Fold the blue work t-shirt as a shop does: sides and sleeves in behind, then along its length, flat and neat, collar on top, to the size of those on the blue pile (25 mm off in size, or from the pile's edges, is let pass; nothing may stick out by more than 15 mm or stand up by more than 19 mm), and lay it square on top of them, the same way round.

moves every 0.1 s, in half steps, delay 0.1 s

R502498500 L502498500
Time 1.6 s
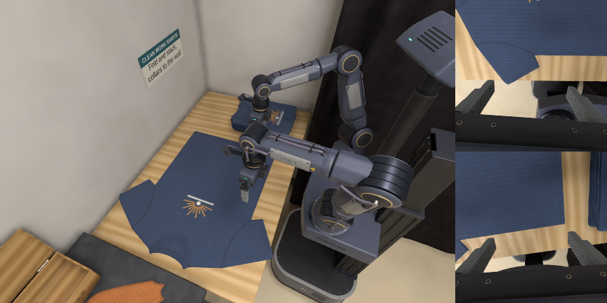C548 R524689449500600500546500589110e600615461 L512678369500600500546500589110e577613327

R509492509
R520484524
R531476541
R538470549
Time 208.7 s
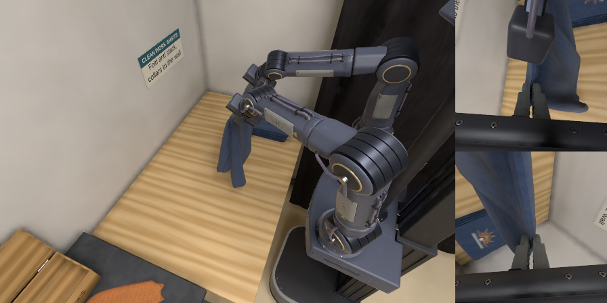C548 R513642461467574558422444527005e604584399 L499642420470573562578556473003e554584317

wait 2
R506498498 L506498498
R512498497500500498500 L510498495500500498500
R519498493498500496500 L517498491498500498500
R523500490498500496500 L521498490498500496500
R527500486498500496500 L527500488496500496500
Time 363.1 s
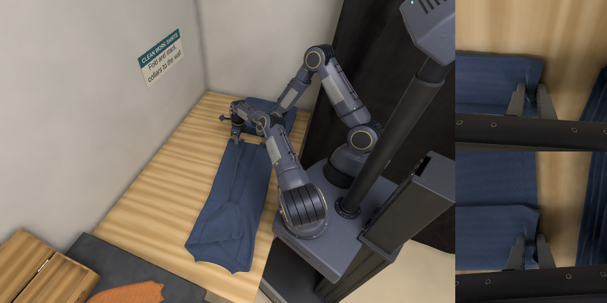C548 R542746477485599495528509596016e580616471 L500746490494600494529507595016e533661426

L500504498500498498497
R502504500502500500497
L500504498502500500497
R500504500502500498497
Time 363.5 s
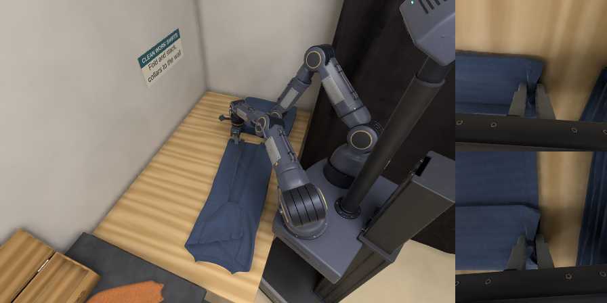C548 R542746477485599494528510595013e581616471 L500746490495600494528508596013e532662426

L502504498502500500497
R502504500500500500497
L502506498500500500497
hold
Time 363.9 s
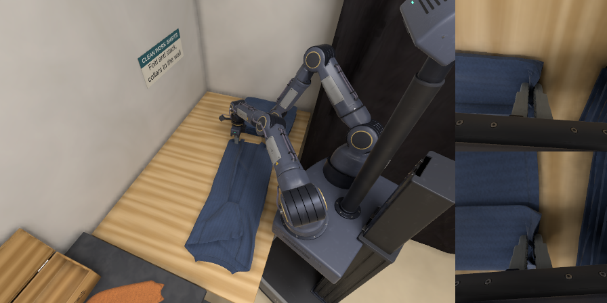C548 R542746477486599495528509595010e580616471 L500746490494600494528507596007e533661426

hold
R500504500502500500497
R500504500502500500507
R502504500502500498507 L502506498500500500507
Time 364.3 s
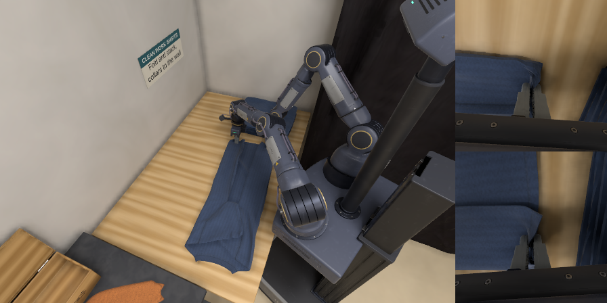C548 R542746477485599494528510595007e581616471 L500746490494600494529507596004e533661426

hold
R500504500500500500507
R500504500500500500507
hold
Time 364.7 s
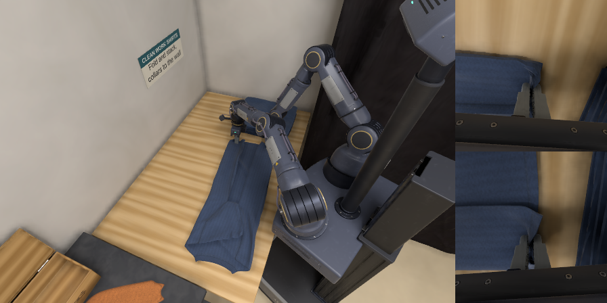C548 R542746477486599495528509595007e580616471 L500746490494600494529508595004e533661426

hold
hold
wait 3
R502504500502500500490 L500506498502500498490
L500504498
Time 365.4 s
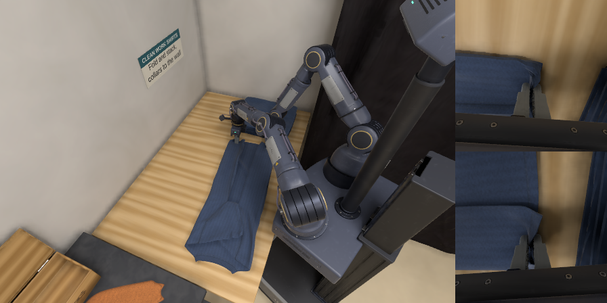C548 R542746477486599494528509595007e580616471 L500746490494600494529508595004e533662426

R500500498 L500500496
R500494496 L500494496e510498501
R500486494 L500486494
R500476494 L501478492
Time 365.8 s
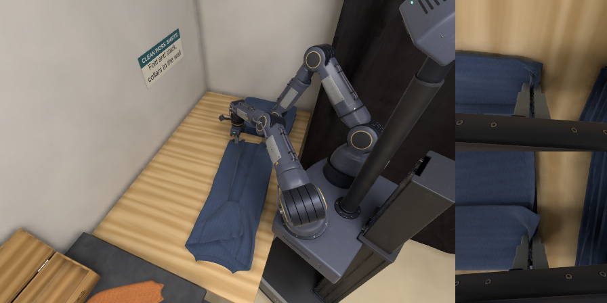C548 R542746477486599495528509596003e580616470 L500746490495600495529507596003e534660426

R499470492 L499470492
R499470492 L499468492502500500500
R497472492 L499468492
R499474492 L501472492
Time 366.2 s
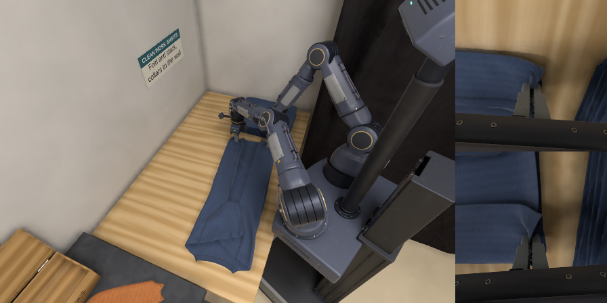C548 R542741476486599495528509596003e582612468 L500742489495600495529507596003e536655426

R499478492 L500478494
R498484494 L498484494
hold
R500498498
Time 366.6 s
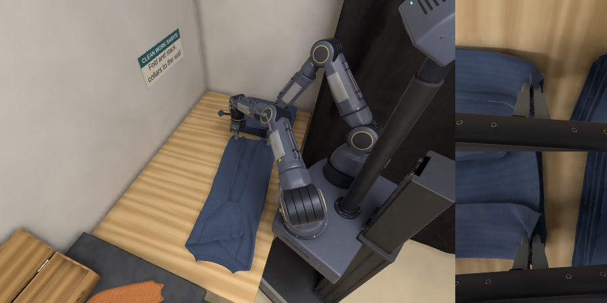C548 R542736475486599495528509596003e584608465 L500736488495600495529506596003e537651425

hold
hold
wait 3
R502498496
L500498498502500500500
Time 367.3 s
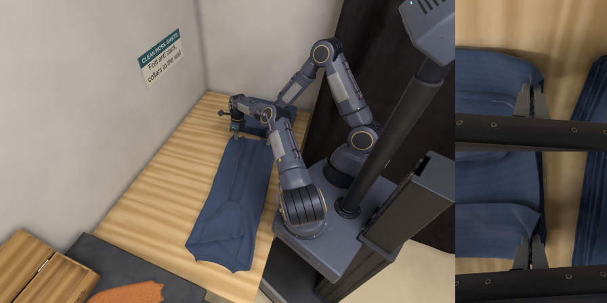C548 R542736475486599495528509596003e584608465 L500736488495600495529506596003e537650425

hold
hold
hold
hold
R492482477498500500500 L494482473500500496500
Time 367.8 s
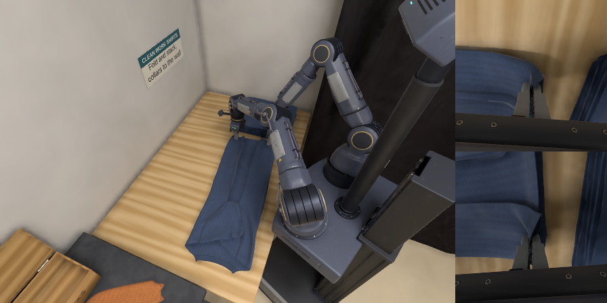C548 R542736475486599495528509596003e584608465 L500736488495600496529505596003e537650425

R487466457 L488464453
R488458455498500500500 L488456455502500496500
R493462467 L493460467
R492464477498500500500 L494464477500500498500
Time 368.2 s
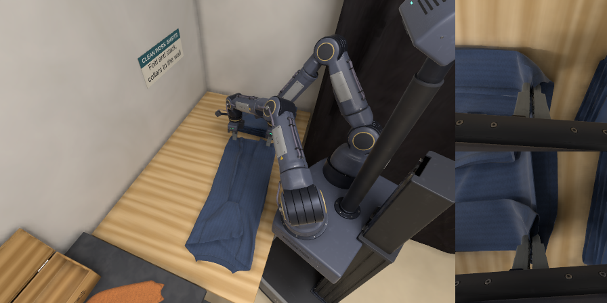C548 R540730468486599494528510595003e585604461 L497730481497600497529504596003e538640423

R492462477 L494462477500498498500
R494460475498500500500 L492460473
R494458471 L492456471500500498500
R492456469498500500500 L492456469
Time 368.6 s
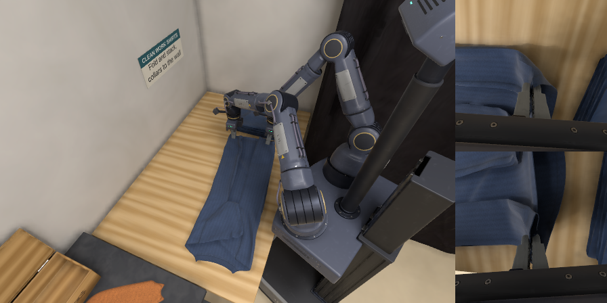C548 R538722464486599493528511595003e588599456 L496722476498600497528503596003e539632420

R490454469 L490456469500500498500
R490454469498500500500 L491454467502500496500
R491456467498500500500 L491454465e502462480
R489452463 L491452463500500498500
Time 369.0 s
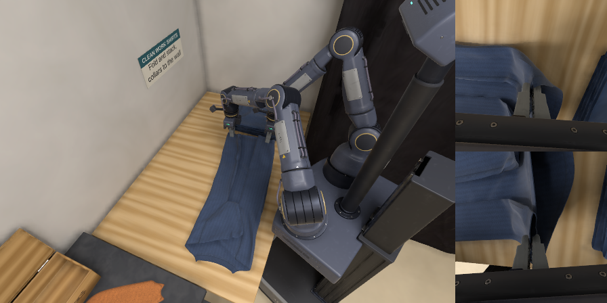C548 R536713458486599492528512595003e592594451 L494713470501600498529501596003e539623416

R489452461498500500500 L491452463500500498500
R489452459 L487450461
R487452459496500500500 L487452459500500496500
R488452455 L488452455502500496500
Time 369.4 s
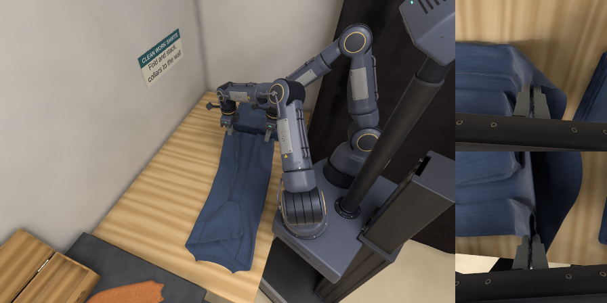C548 R534703450486599491529513595003e596590446 L492703463502600499529501596003e539615410

R486452455494500500500 L486452451502500496500
R486454451494498500500 L486452449504500494500
R484454449492498499500 L486452449504500494500
R484452445492500497500 L484452445504500494500
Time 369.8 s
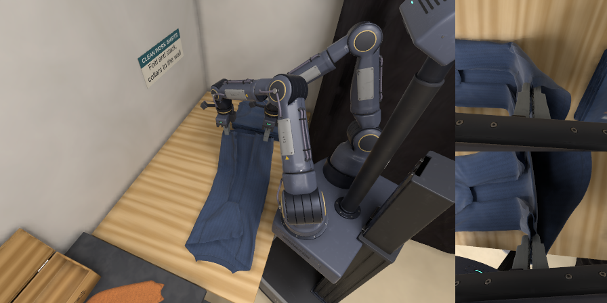C548 R531693440487598487528517595003e600587442 L489693453506600501529497596003e538605402

R484454445492500497500 L485454443504500494500e491466457
R483454440492498499500 L483454440505500492500e490466455
R481456436492498499500 L483454438505500492500
R481456434490500497500 L481456434504500494500
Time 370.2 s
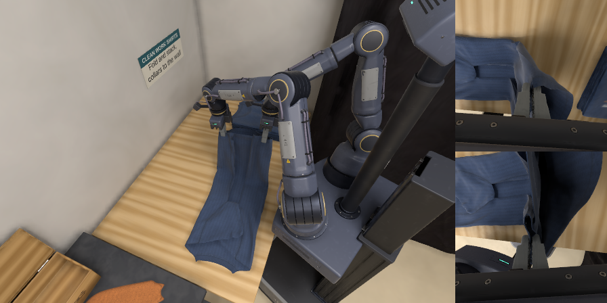C548 R528683428488597481528521594003e602586439 L485683441510599505529492595003e536597392

R479458432490500497500 L480458430506500494500
R480458430490498497500 L480456428506500494500
R478456426492498499500 L478456426505500492500
R476454422492498499500 L476454422505502492500
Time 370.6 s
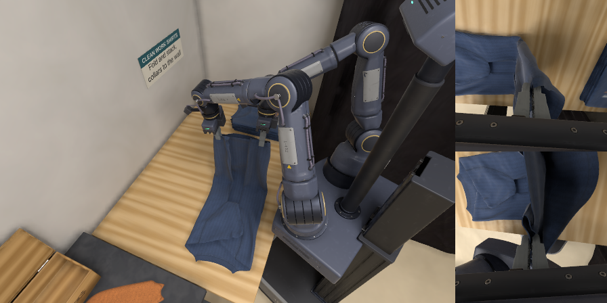C548 R523675414490596475528527592003e600585436 L481675427514599510528487595003e533590379

R476460420490498499500 L476460418504500494500e487480441
R477484416490498499500 L477482416506500494500e484486447
R477512416488500499500 L477512416506500494500
R476530420488500499500 L474530420506500494500
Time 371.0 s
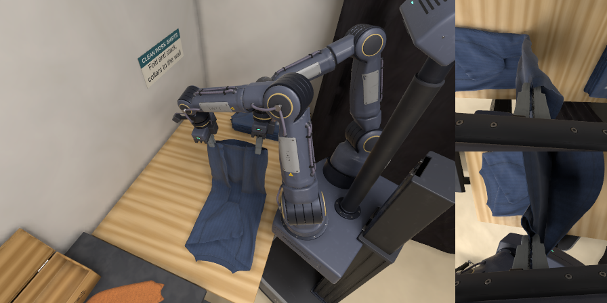C548 R518669398492595469527532591003e596585432 L476669410519597514528481594003e530585367

R478536424488498499500 L476536422506502494500
R480536430490498499500 L480536428506502494500
R482538430488498499500 L482536428506500494500
R481536432488498499500 L483536432506500494500
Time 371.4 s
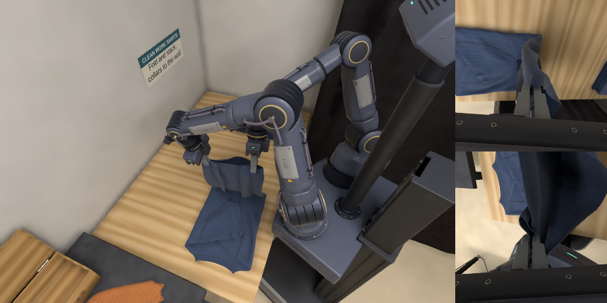C548 R513677382493592462527538588003e585588428 L471677394523596518528475593003e524585359

R483536436488498499500 L483538434506500494500
R485538441488498499500 L483538438506502496500
R487540443488498501500 L485538443506502496500
R486538447490498501500 L486538447506500496500e463516507
